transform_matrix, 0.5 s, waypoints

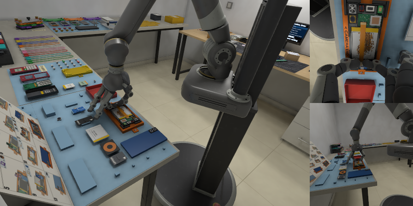R 417 259 27, 0 0 -100, 50 86 0, 5, tips 0 -15 158, 30 112 167, 0 13 161, -30 112 167. Base. Camera 47 863 534, 25 -79 -56, -92 -37 10
matrix: -0.864 0.503 0.000 0.417 0.503 0.864 -0.004 0.259 -0.002 -0.003 -1.000 0.027; gripper: 0.005; thumb: 0.000 -0.015 0.158; index: 0.030 0.112 0.167; middle: 0.000 0.013 0.161; ring: -0.030 0.112 0.167
base: 0.000 0.000 0.000

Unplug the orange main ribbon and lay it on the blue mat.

matrix: -0.864 0.503 0.001 0.417 0.503 0.864 -0.003 0.259 -0.002 -0.002 -1.000 0.029; gripper: 0.000; thumb: 0.000 -0.003 0.151; index: 0.030 0.099 0.175; middle: 0.000 -0.007 0.148; ring: -0.030 0.099 0.175
